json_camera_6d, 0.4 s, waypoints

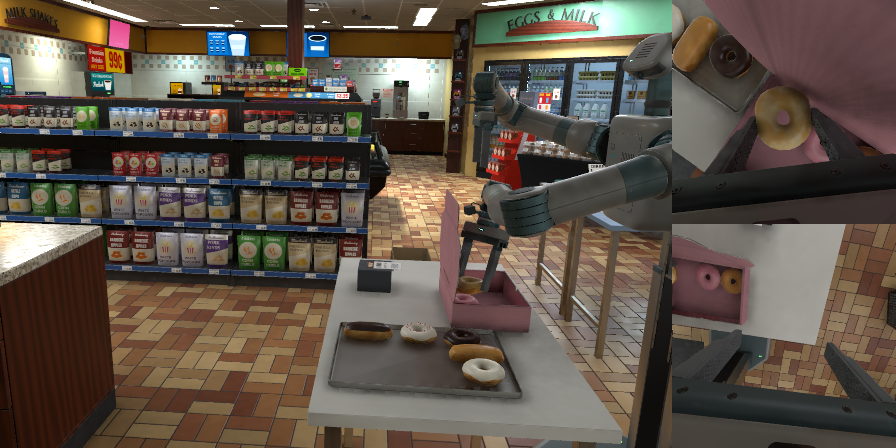R 491 -215 1898, -2 97 23, 6 -23 97, 128. L 383 166 1573, -26 96 3, -61 -19 76, 80. Base. Camera 630, 2 -97 -23
{"right": {"position": [0.491, -0.215, 1.898], "rotation": [-0.998, -0.030, 0.054, 0.059, -0.227, 0.972], "gripper": 0.128}, "left": {"position": [0.383, 0.166, 1.573], "rotation": [-0.743, -0.183, -0.644, -0.615, -0.194, 0.764], "gripper": 0.080}, "base": [0.000, 0.000, 0.000]}

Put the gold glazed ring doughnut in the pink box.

{"right": {"position": [0.491, -0.215, 1.898], "rotation": [-0.998, -0.030, 0.053, 0.059, -0.227, 0.972], "gripper": 0.128}, "left": {"position": [0.383, 0.215, 1.585], "rotation": [-0.738, -0.181, -0.650, -0.622, -0.191, 0.760], "gripper": 0.080}, "base": [0.000, 0.000, 0.000]}
